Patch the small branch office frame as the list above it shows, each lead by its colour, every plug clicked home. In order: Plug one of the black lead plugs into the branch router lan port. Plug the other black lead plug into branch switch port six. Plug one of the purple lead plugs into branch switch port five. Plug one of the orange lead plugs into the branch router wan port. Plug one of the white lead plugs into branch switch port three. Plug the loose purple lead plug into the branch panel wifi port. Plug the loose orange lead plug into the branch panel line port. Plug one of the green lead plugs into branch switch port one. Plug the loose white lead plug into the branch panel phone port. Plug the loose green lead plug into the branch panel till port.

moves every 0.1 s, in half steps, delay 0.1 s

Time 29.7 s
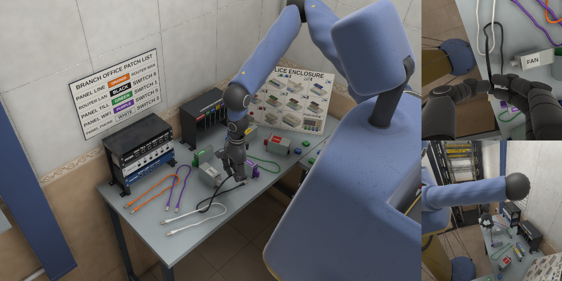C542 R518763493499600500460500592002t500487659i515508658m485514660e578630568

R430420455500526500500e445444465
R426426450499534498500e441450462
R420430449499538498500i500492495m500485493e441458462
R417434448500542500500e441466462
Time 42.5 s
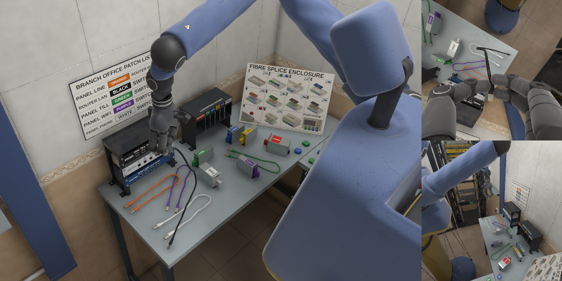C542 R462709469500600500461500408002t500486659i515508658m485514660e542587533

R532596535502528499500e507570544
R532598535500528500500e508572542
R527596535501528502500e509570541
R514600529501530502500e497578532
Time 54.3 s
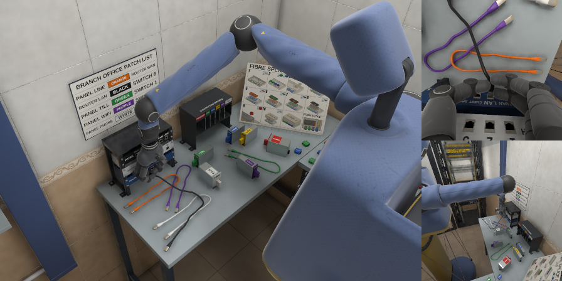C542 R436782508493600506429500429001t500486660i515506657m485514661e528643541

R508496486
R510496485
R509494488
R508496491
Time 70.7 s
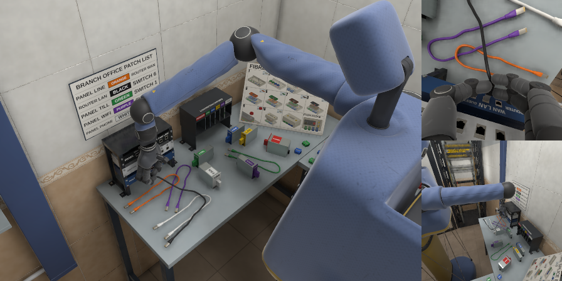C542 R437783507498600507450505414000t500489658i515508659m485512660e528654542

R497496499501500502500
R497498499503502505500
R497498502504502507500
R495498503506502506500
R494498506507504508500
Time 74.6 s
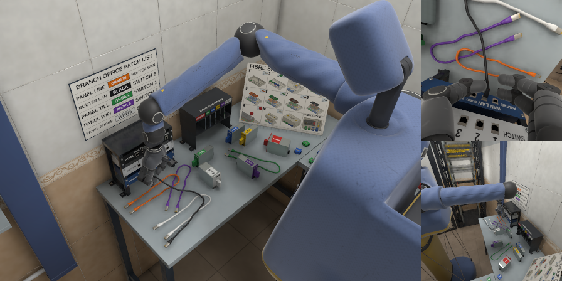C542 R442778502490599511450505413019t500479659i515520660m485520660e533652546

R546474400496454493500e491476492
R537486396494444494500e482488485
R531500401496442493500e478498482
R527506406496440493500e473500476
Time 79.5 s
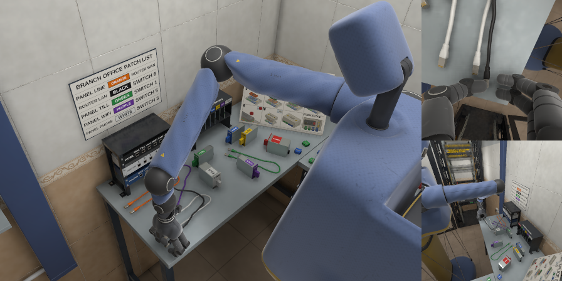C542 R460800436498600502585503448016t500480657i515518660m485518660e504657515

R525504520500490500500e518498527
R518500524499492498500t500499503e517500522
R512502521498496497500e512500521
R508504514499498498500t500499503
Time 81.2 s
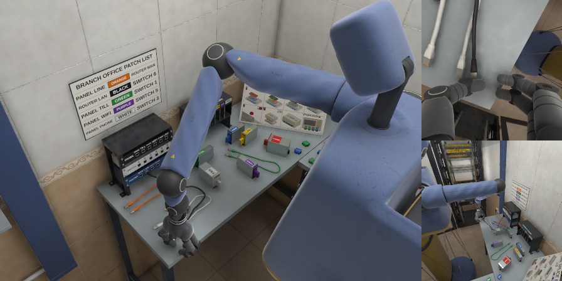C542 R468800435496600502590504456019t500477661i515518660m485518660e505656517

R504490486t500501498
R501482495t500502497
R498476513499496498500
R495476528498492497500
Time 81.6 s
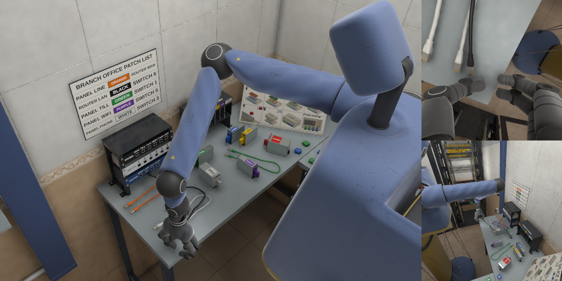C542 R468798433497600501590504456019t500478659i515519660m485519660e505656516

R492482539498490497500
R495490540499490494500
R496494530500492496500e511482515
R497492518499496498500e509484511
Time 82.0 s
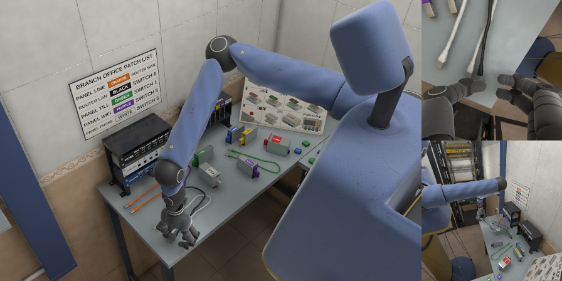C542 R467795441500600500593500463018t500479659i515519660m485519660e508651520

Re506496506
R500496500
hold
hold
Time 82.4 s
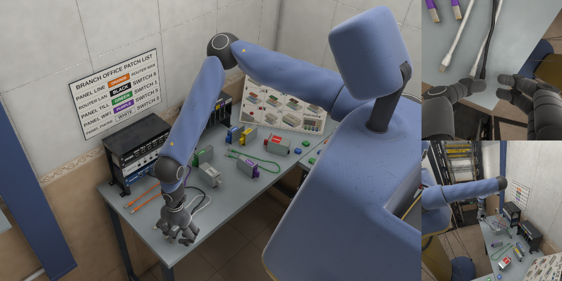C542 R467795443500600500593499464018t500479659i515519660m485519660e509650522

R489500497502504503500
R477502497504510507500
R475504496505514509500
R479506496505514509500
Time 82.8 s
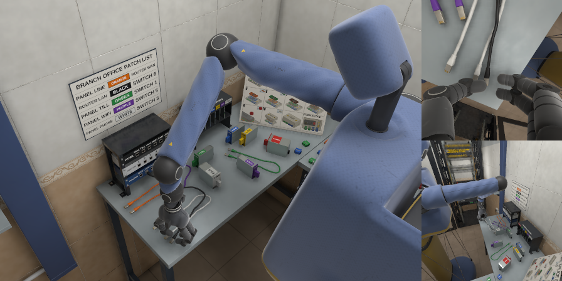C542 R464795443497600501591503459018t500479659i515519660m485519660e509650521

R487504498
hold
hold
hold
R501508497502502503500
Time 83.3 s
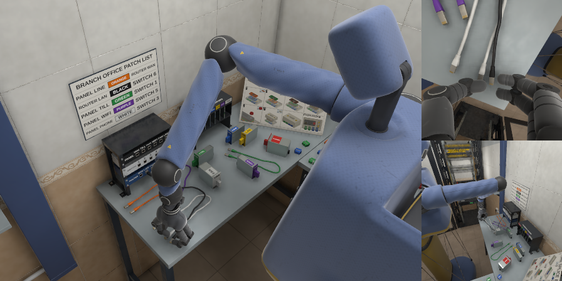C542 R461796443494600503589506455018t500479659i515519660m485519660e508651520

R501518497503504505500
R502520496
R501516497
R501510497
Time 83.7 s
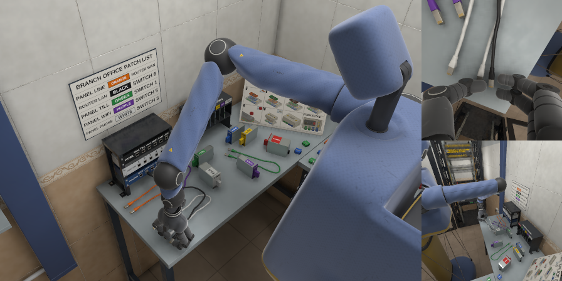C542 R461799443492600504588509454018t500479659i515519660m485519660e507654519

R502504496498500497500
R511500491497496495500
R519502489497492495500
R524502486496490493500t500500501
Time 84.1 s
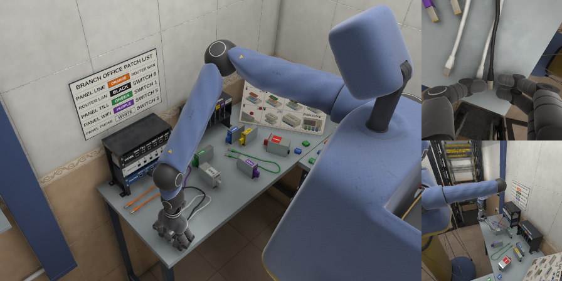C542 R462800442494600503589507454018t500479658i515519660m485519660e507655520

R525500488498488492500
R518498495499490494500
R508498502498494497500
R506500515498496497500e510494513
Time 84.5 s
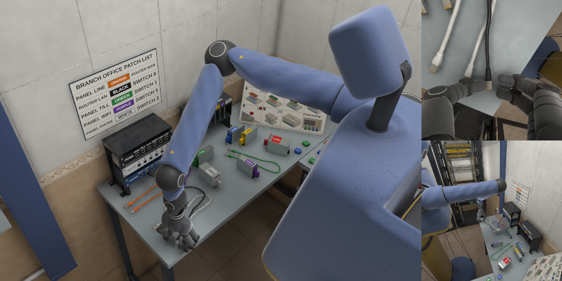C542 R467801441498600501592502461018t500479659i515519660m485519660e507655520

R508500526
R509498527
R508500526
R504500516
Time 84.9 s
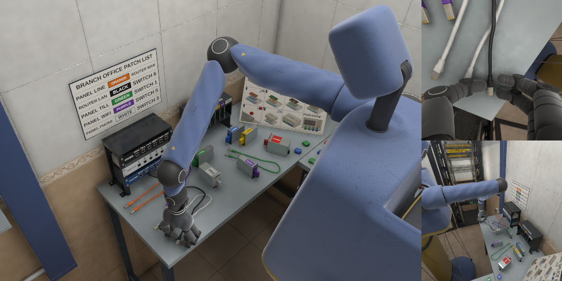C542 R468801445500600500593501463018t500479659i515519660m485519660e510653523

hold
R500498500
hold
hold
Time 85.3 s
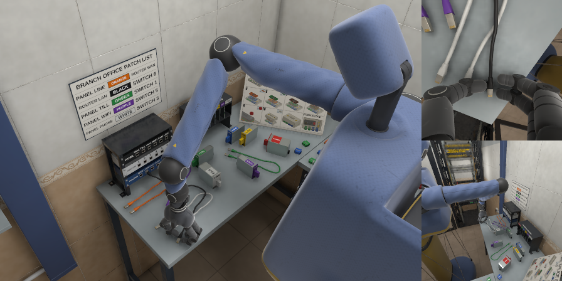C542 R469801447499600500593501463018t500479659i515519660m485519660e511653525

R502498503501496502500
R503498510501492502500
R503498514
R504500511500498500500
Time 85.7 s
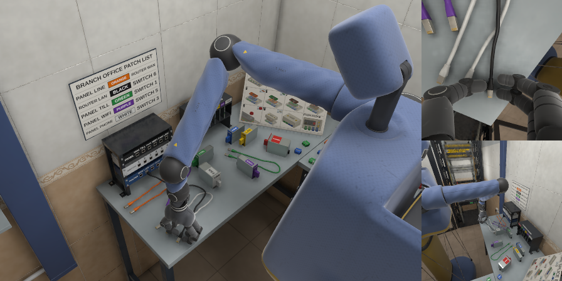C542 R469800449499600501594501466018t500479659i515519660m485519660e512652525

R504500507
hold
hold
hold
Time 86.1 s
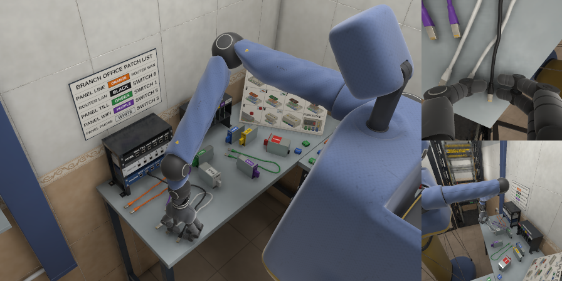C542 R470800451498600501594502467017t500480658i515519660m485519660e513652527

R500502496499502498500
R501500497498504497500
R501500497498506497500t500501500i500499500m500499500
Rt500504498i500496498m500496498
Rt500509496i500492497m500493497
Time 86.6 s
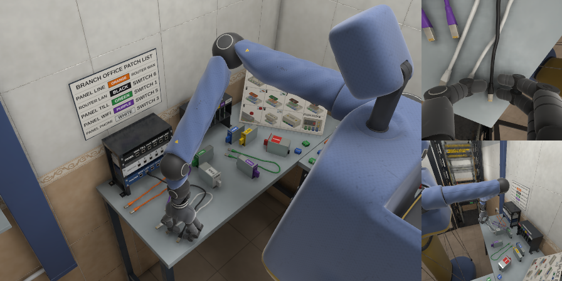C542 R470800451500600500593500464016t500480658i515519660m485519660e513652527

Rt500511495i500491496m500491496
Ri500493497
R501500497t500503499i500497499m500496499
Rt500498503i500501502m500500502
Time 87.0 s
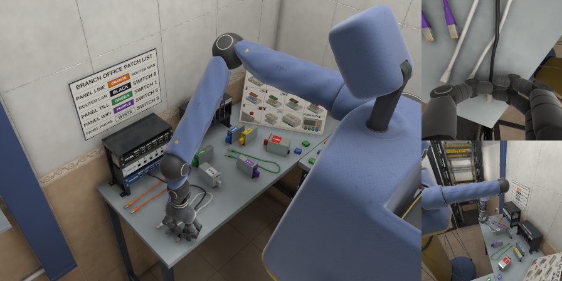C542 R470801451500600500593500464000t500491653i515510656m485511657e514653527

Rt500496504i500503503m500502502
Rt500494504i500504502m500503502
R501502497t500491505i500504502m500504502
R501498497t500491506
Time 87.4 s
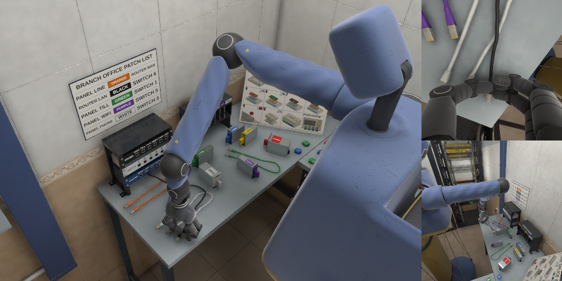C542 R470800451500600500593500464001t500489655i515513659m485513659e514653527

Rt500491506i500502501
Rt500492506
Rt500496503
Rt500501500
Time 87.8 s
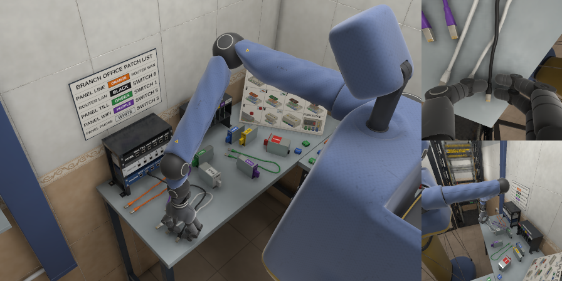C542 R470800451500600500593500464012t500480660i515515660m485515660e514652528

hold
R499500498t500502499
R499502498t500502499
R499502498t500502499
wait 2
Rt500501500
R501500497
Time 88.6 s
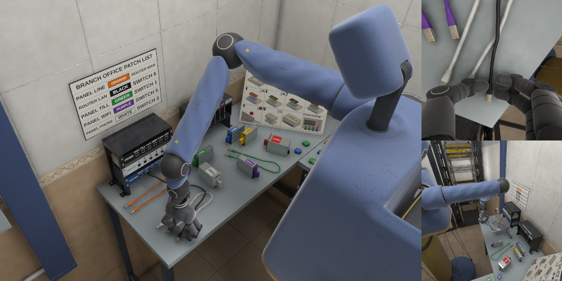C542 R470800451500600500593500464009t500483658i515515660m485515660e514653528

hold
hold
Rt500505500i500495500m500495500
hold
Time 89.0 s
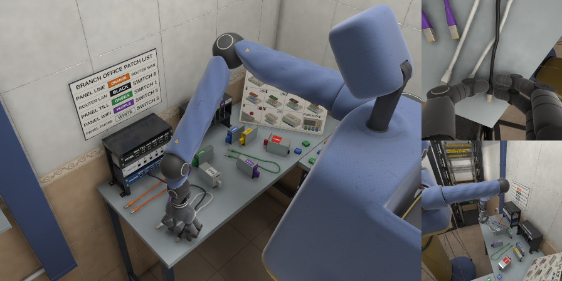C542 R470800451500600500593500464009t500484658i515515660m485515660e514652528

Ri500495500m500495500
Rt500499500i500495500m500500499
Ri500495500m500501499
Ri500495499
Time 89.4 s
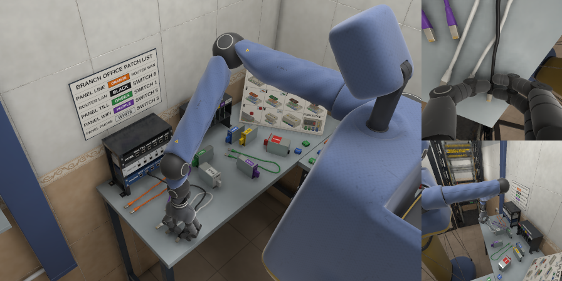C542 R470800451500600500593500464003t500486659i515510660m485512661e514652528

Ri500494500
Rt500505498i500497498m500496499
Rt500511494i500493495m500492496
Rt500516490i500489492m500488494
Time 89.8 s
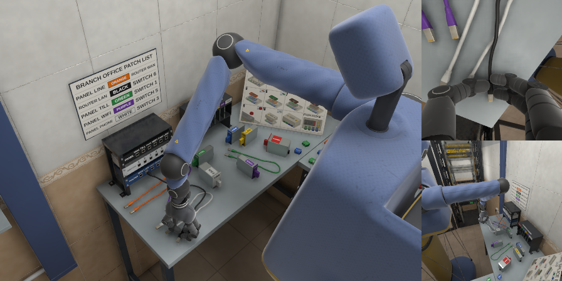C542 R470800451500600500593500464002t500485659i515506661m485513660e514652528

Rt500516490m500488494
hold
hold
Rt500516490i500489493m500487494
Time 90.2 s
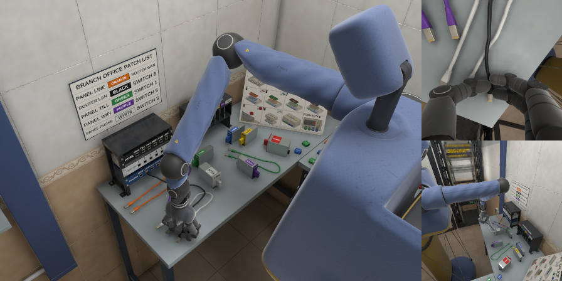C542 R470800451500600500593500464000t500486659i515505660m485512659e514652528

R501500497502500499500
hold
hold
R507498492500498500500
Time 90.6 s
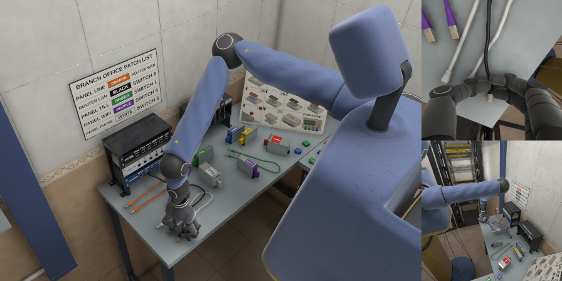C542 R470800451500600500593500464000t500487659i515505660m485513660e513652527

R514496488500496500500
R519498485502492499500
R519500485502492499500
R511502487t500511492i500494495m500490495
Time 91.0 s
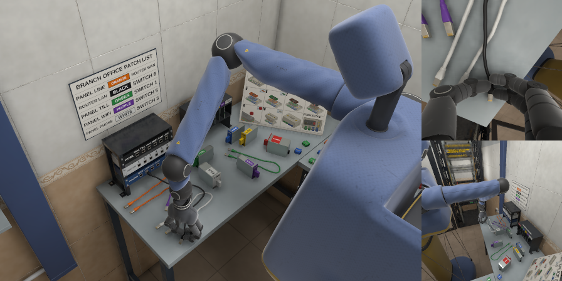C542 R473800449500600500595500467000t500487660i515505660m485513660e513652527

R503504494500498500500t500502497i500504499m500498499
Rt500496499i500511500m500503500
R501504497t500495500i500511501m500504501
Rt500495500i500508501m500505501
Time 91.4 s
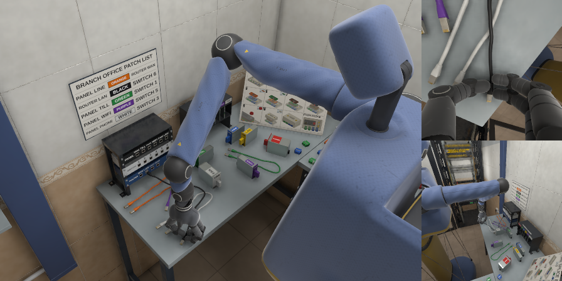C542 R473801448500600500595500469005t500485658i515511659m485514659e513653527

Rt500498500i500503500m500502501
hold
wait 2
R499500498
hold
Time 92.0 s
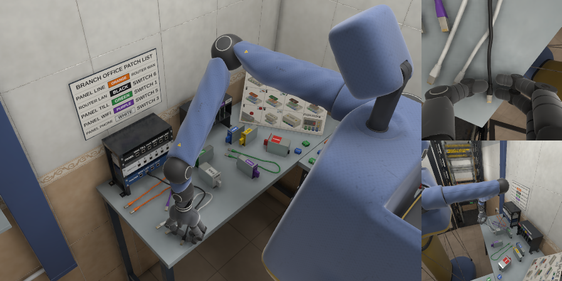C542 R473801448500600500595500469012t500482659i515516660m485517660e513653526

hold
R501500497
hold
hold
hold
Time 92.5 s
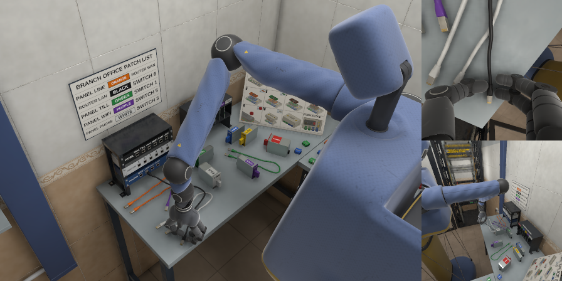C542 R473801448500600500595500469012t500482659i515516660m485517660e513653526

Rt500506500i500495500m500495500
hold
Rt500505500i500495500m500494500
R501500497t500499499i500495500m500500499
R499502498t500498499i500495500
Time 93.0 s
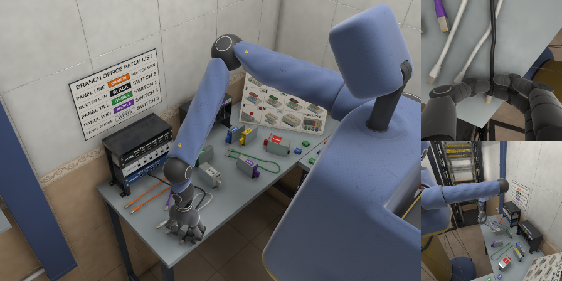C542 R473801448500600500595500469004t500486659i515512660m485513661e513653526

Ri500495499
Ri500495500
Ri500495500
Ri500495500
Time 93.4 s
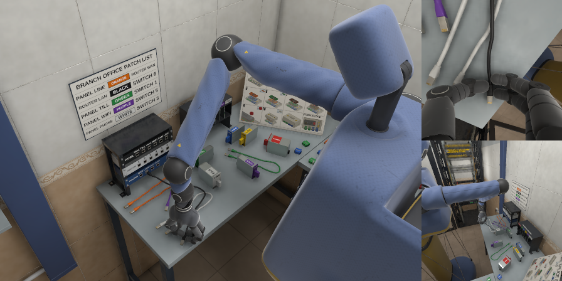C542 R473802448500600500595500469005t500483658i515507660m485514660e513654526

Rt500506497i500497497m500496498
Rt500512494i500493495m500491496
Rt500516491i500489493m500488494
hold
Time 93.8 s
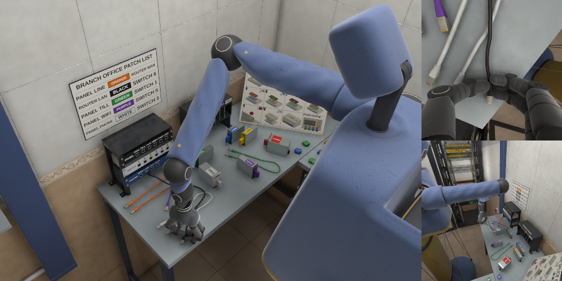C542 R473802448500600500595500469001t500486658i515506659m485512659e513654526

Rt500514492m500489495
hold
R501500497
Rm500488494
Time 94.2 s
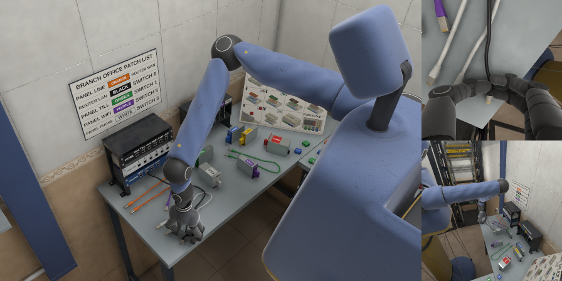C542 R473802448500600500595500469000t500487658i515506659m485512659e513654526

hold
Rt500514492i500488494
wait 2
R501482497
R499462498500502500500
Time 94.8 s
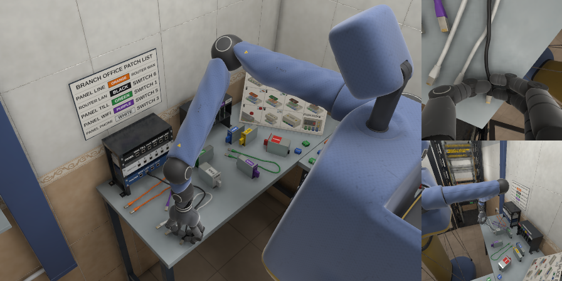C542 R473802448500600500595500469000t500487658i515506660m485512660e513654526

R497438506500510500500i500488493
R496422516499522498500t500515491
R492416534499538498500t500513492m500489494e535446533
R489416545499550498500t500515491m500488493
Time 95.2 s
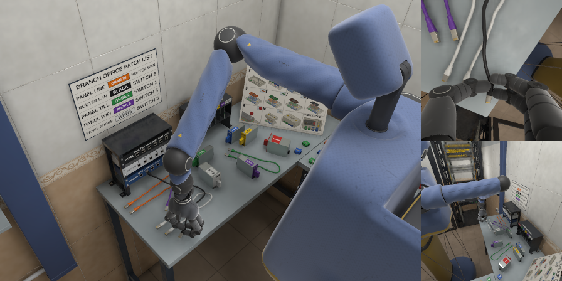C542 R473790450500600500592500461000t500487658i515506660m485512660e516646530

R487422549500556500500
R489432550502558499500
R489438550502556499500i500487492
R489442550501556497500e541470532
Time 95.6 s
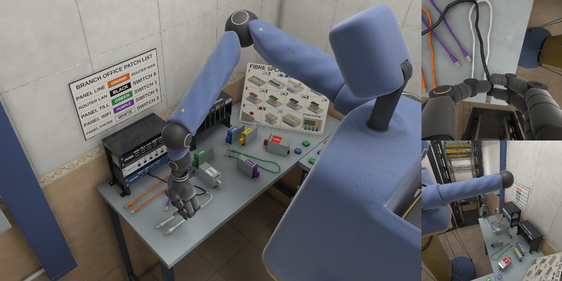C542 R471774461500600500571500429000t500487658i515506660m485512660e525637538

R493450552501556497500
R496458558502556499500
R503468561502556499500
R507478565502556499500
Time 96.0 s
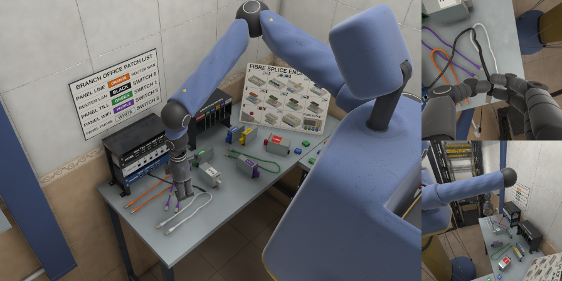C542 R469764472500600500536500407000t500487658i515506660m485512660e534632545

R510486566502556499500e548504535
R511494567500556500500e549508534
R513498571502556499500e554514538
R512504574502556499500e553518536
